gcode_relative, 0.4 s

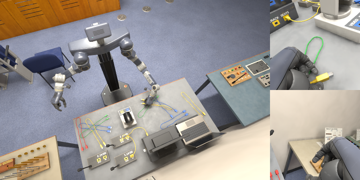R 411 -470 429, 47 -3 -88, 61 -72 34, 16, tips 15 25 125, 15 69 126, 7 44 74, -10 40 66, -21 39 59. L 501 235 25, -19 -37 -91, -89 45 0, 9, tips 15 -30 123, 16 -64 124, 6 -43 74, -10 -40 66, -21 -39 59. Base. Camera 941 -62 1477, -39 16 -90, 38 92 0

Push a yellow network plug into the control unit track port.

T1 G91 G1 X0.0 Y0.0 Z0.0 A0.0 B0.0 C0.0 S16.0
T2 G91 G1 X-1.5 Y-3.8 Z-8.3 A0.0 B0.0 C0.0 S12.4
T2 M100 (thumb) 0.0 -2.0 0.6
T2 M100 (index) 0.2 1.1 0.0
